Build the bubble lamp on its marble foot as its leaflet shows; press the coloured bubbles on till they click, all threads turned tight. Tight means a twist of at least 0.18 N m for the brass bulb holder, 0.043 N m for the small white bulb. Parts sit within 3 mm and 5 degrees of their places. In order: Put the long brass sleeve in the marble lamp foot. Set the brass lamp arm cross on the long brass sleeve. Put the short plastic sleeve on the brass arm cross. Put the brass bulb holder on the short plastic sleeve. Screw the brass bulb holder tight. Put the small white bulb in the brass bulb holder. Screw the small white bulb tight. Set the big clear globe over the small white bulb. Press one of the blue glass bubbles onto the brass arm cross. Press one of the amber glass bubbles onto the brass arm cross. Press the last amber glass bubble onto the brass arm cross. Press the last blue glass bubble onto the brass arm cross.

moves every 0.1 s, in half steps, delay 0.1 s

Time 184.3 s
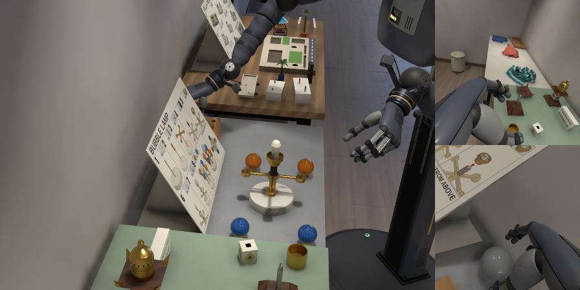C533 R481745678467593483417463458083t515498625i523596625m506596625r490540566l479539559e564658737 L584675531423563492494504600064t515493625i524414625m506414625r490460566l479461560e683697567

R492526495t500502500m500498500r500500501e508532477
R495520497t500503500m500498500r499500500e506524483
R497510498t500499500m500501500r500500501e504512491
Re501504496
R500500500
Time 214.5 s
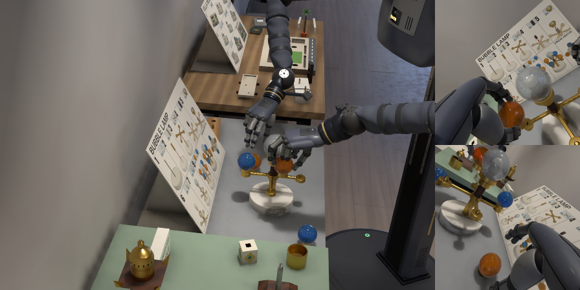C533 R540738633481594472447466422084t515497625i524596625m506596626r490540566l479539559e558652731 L550715570469595504594531488043t515483624i524425625m505425625r490457556l478458551e646641518

L479536496
L497520498
hold
L502500501
hold
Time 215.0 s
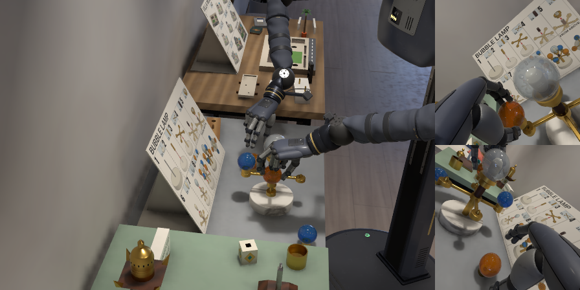C533 R540737633481594472447466422084t515497625i524596625m506596626r490540566l479539559e558652731 L545721569469595503594532490043t515483624i524425625m505425625r490457556l478458551e641646522

hold
hold
L502502501
L502506501m501520493
L503510499501500503500
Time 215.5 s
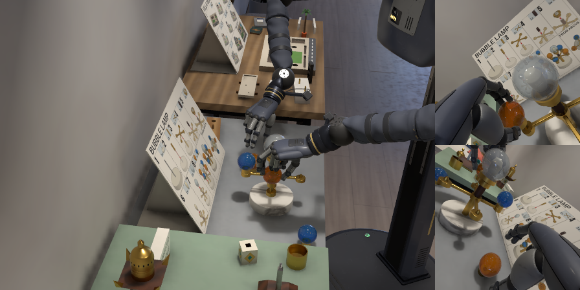C533 R540738633481594472447466422084t515497625i524596625m506596626r490540566l479539559e558652731 L545721569469595503594532490043t515483624i524425625m505425625r490457556l478458551e641646522

L503512499
L500512500
L499510502
L500510500
L500510500
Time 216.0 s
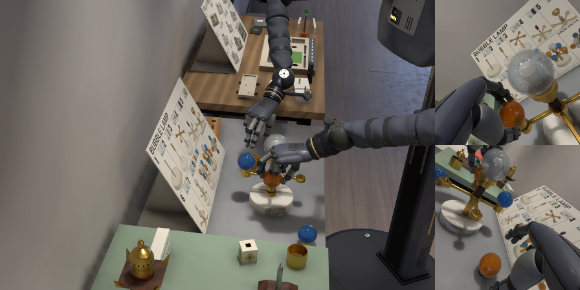C533 R540738633481594472447466422084t515497625i524596625m506596626r490540566l479539559e558652731 L545724569468595503594533490043t515483624i524425625m507425625r490457556l478458551e641649522

L500512500
L502512501
L503514499
L500520500
L500524500
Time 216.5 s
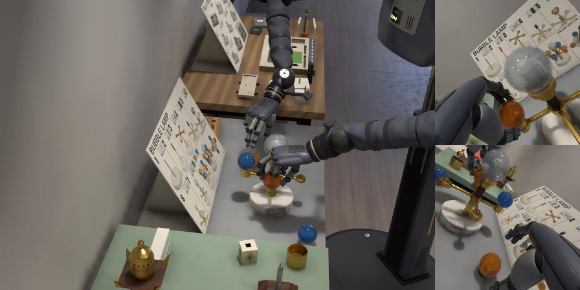C533 R540737633481594472447466422084t515497625i524596625m506596626r490540566l479539559e558652731 L545726569467594503594534490043t515483624i525425625m507425625r490457556l478458551e642651523

L503528499
L501532498
L500536500
L497502498500500500500
L498502499499500497500
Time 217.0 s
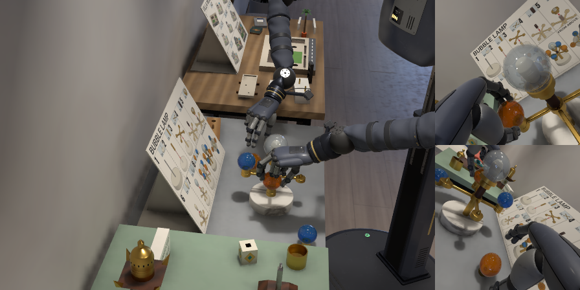C533 R541737634481594472448466422084t515497625i524596625m506596626r490540566l479539559e558652730 L546726569466594503593534490043t515482624i525425625m507424625r490457556l478458551e642652523

hold
Li497520495m499519494
hold
hold
L500502500
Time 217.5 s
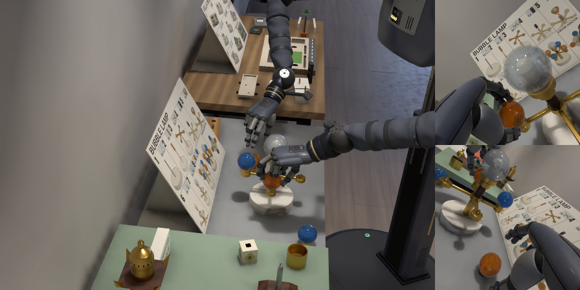C533 R540737633481594472447466422084t515497625i524596625m506596626r490540566l479539559e558652731 L545726569467594503594533490043t515483624i524425625m507425625r490457556l478458551e642651523

L500496500
L500494500
L500492500
hold
hold
L502498501
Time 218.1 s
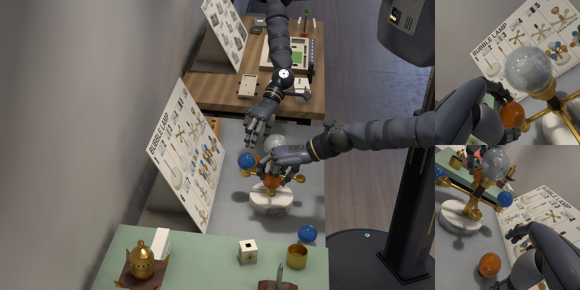C533 R540738633481594472447466422084t515497625i524596625m506596626r490540566l479539559e558652731 L545725569467594503594533490043t515483624i524426625m507425625r490457556l478458551e642651523

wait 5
Lt503460486
hold
L500500500t502471493i498514497m499514496
Lt501491499i500504499m500504499
Lt500501500i500499500m500499500
Lt500502500i500498500m500498500
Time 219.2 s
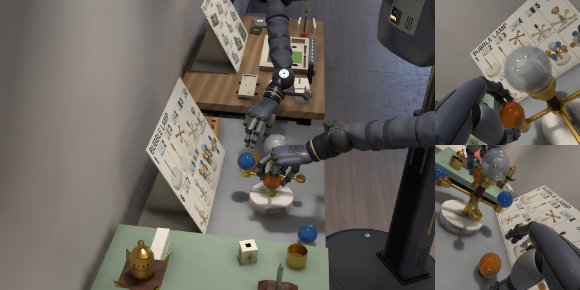C533 R540737633481594472447466422084t515497625i524596625m506596626r490540566l479539559e558652731 L545725569467594503594533490044t514484624i524425625m506425625r490457556l478458551e642651523

L502500501t500502500i500497500m500497500
Lt500504500i500496500m500496500
Lt501511500i500488500m500488500r500501502l500500503
Lt501508500i499491500m500491500r500502506l500501503
Lt500504500m500495500r500501504l501502506
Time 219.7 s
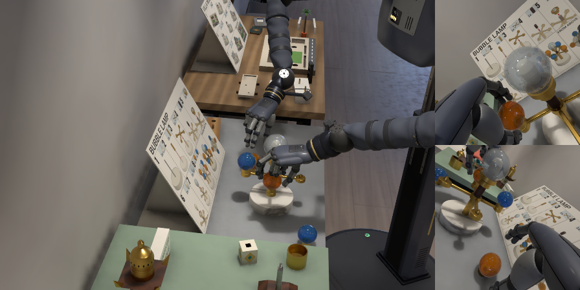C533 R540738633481594472447466422084t515497625i524596625m506596626r490540566l479539559e558652731 L545725569467594503594533490058t515491624i524418626m507418625r490457556l478458552e642651523

Lt500499500r500501507
Lr500501505l500500503
Lr500501503l500500502
Lr500500502
Lr500500501
L501494498l501501501
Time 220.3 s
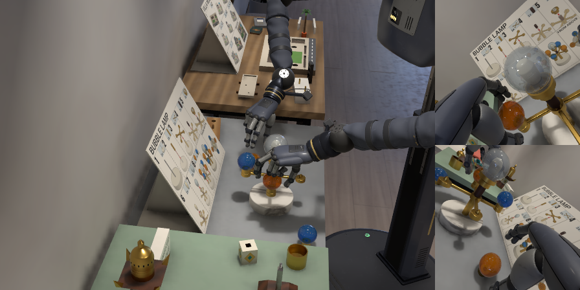C533 R540738633481594472447466422084t515497625i524596625m506596626r490540566l479539559e558652731 L546725569467594503594533490066t515494624i523413625m507413625r490460565l478460559e642651523

L504470498
L508442498
L513418502
L515406503e510434478
L511404519497506498500
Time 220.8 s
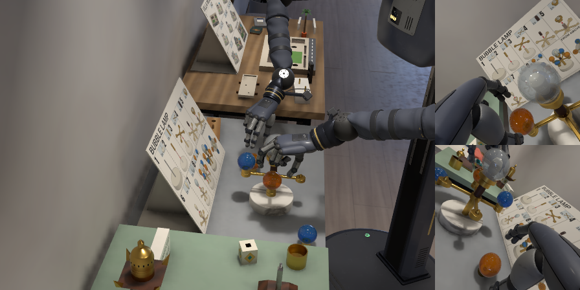C533 R540738633481594472447466422084t515497625i524596625m506596626r490540566l479539559e558652731 L547714569467594503594533490066t515494624i523413625m507413625r490460566l479461560e644644520

L505408539492512497500
L498422561489518498500
L492438581485524497500
L491464594482526498500e428464527
L489484601481528497500
